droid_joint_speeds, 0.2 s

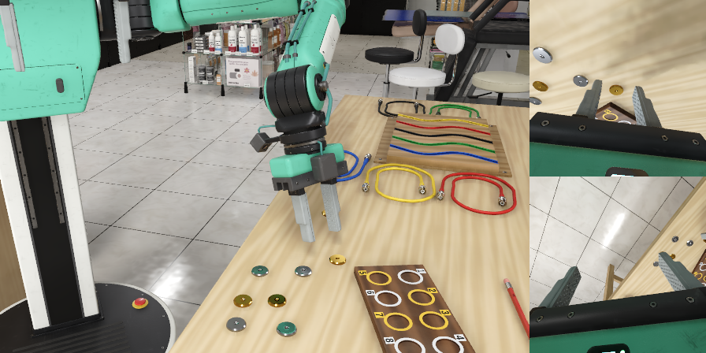R joints 111 5 -89 77 -70 98 -107, 573 78 311, 0 0 -100, 0 100 0, 110. L joints 105 58 -121 100 77 -59 60, 648 391 40, 32 7 -95, -23 97 0, 44. Torso joints 576. Camera 1243 32 423, -84 37 -40, 41 91 0

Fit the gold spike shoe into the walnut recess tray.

[0.00, 0.00, 0.00, 0.00, 0.00, 0.00, 0.00, 0.00, -0.11, -0.19, -0.01, -0.40, 0.15, 0.14, -0.22, 0.60, 0.002]
